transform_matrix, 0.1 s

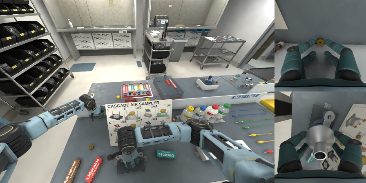R 270 19 125, -1 1 -100, 94 33 0, 65, tips 19 -41 131, 19 41 131, -19 40 131, -19 -40 131. L 579 258 68, 21 0 -98, -2 100 0, 23, tips 18 20 131, 19 -20 131, -19 -20 131, -19 20 131. Base. Camera 137 -7 699, 73 -7 -68, -10 -100 0
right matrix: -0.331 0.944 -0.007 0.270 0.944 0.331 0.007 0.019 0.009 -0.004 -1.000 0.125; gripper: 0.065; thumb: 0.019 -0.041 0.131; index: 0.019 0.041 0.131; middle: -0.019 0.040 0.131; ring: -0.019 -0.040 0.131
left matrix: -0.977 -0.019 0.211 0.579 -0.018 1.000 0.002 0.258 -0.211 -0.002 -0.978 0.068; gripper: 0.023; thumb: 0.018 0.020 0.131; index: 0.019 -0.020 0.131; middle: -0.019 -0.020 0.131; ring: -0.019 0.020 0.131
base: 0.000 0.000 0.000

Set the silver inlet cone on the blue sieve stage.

right matrix: -0.330 0.944 -0.006 0.270 0.944 0.330 0.008 0.019 0.010 -0.003 -1.000 0.116; gripper: 0.050; thumb: 0.019 -0.029 0.130; index: 0.019 0.021 0.128; middle: -0.019 0.020 0.128; ring: -0.019 -0.019 0.129
left matrix: -0.977 -0.019 0.211 0.579 -0.018 1.000 0.003 0.258 -0.211 -0.001 -0.978 0.068; gripper: 0.024
